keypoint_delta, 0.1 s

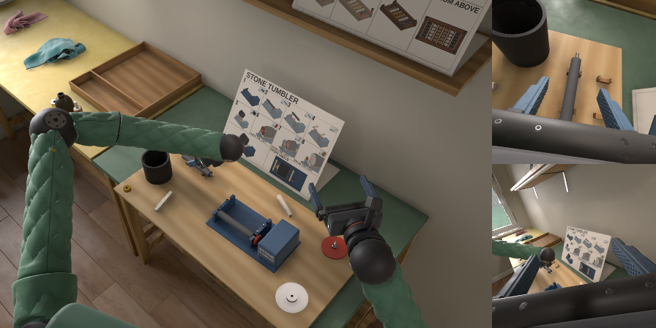R 204 801 663, -18 7 98, 98 -2 18, 110. L -166 1162 1091, -53 70 48, 67 0 74, 75. Base. Camera 1248, 0 74 67, 100 0 0

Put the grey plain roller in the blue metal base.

R500500500500500500500500500 L497505501480499477521499523 B500500500
